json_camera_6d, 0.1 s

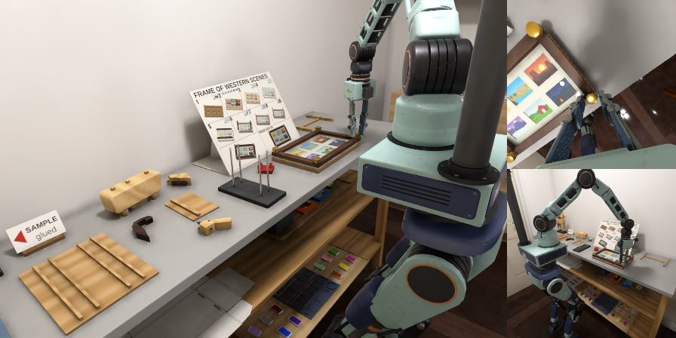R 386 -145 1260, 7 91 41, 90 -23 37, 33. Base. Camera 477, -6 -91 -41
{"arm": {"position": [0.386, -0.145, 1.260], "rotation": [-0.430, -0.345, 0.834, 0.900, -0.232, 0.368], "gripper": 0.033}, "base": [0.000, 0.000, 0.000]}

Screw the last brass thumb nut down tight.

{"arm": {"position": [0.386, -0.145, 1.261], "rotation": [-0.813, -0.195, 0.549, 0.579, -0.367, 0.728], "gripper": 0.033}, "base": [0.000, 0.000, 0.000]}
